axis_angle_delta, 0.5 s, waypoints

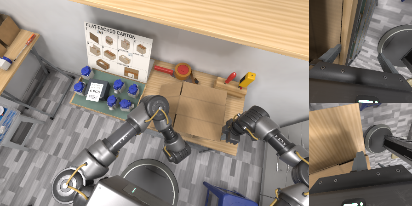R 517 -220 136, -21 3 -98, -96 -20 20, 0. L 390 1 -5, 31 2 -95, -93 -20 -31, 110. Base. Camera 240 53 1046, 30 14 -94, 44 -90 1

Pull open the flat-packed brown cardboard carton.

right position: -2.1 10.6 4.9; rotation: 0.45 0.89 -0.09 6.3
left position: -0.2 0.0 -0.5; rotation: -0.36 0.91 -0.21 2.0
base: 0.0 0.0 0.0
